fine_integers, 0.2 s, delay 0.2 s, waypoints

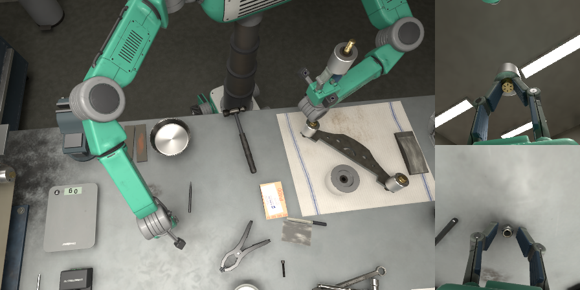R 553 -560 16, -1 0 -100, 17 -98 0, 34. L 427 2 414, 0 -7 100, 0 -100 -7, 19. Base. Camera 685 -434 1010, -31 14 -94, 41 91 0
55314,-56048,1579,31285,2722,-95,3441,42653,155,41443,49,1132,-31393,1933,0,0,0

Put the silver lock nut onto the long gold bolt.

55300,-56085,1204,31282,2693,-66,39,42538,185,41488,26,1289,-31386,48,3,46,2
